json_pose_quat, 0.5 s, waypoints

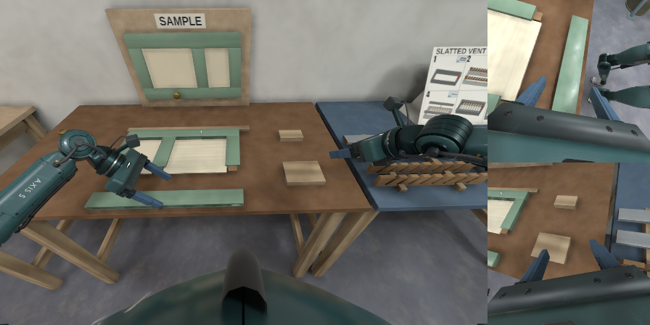R 521 -283 130, 64 31 -70, 43 -90 -1, 79. L 446 224 53, 1 -66 -75, -100 -3 1, 84. Base. Head 0 45. Camera 111 0 489, 71 0 -70, 0 -100 0
{"right": {"position": [0.521, -0.283, 0.130], "rotation": [0.088, -0.900, -0.200, -0.376], "gripper": 0.079}, "left": {"position": [0.446, 0.224, 0.053], "rotation": [0.247, 0.672, -0.653, 0.249], "gripper": 0.084}, "base": [0.000, 0.000, 0.000], "head": [-0.002, 0.781]}

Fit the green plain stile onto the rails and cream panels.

{"left": {"position": [0.444, 0.222, 0.028], "rotation": [0.253, 0.670, -0.650, 0.255], "gripper": 0.064}}
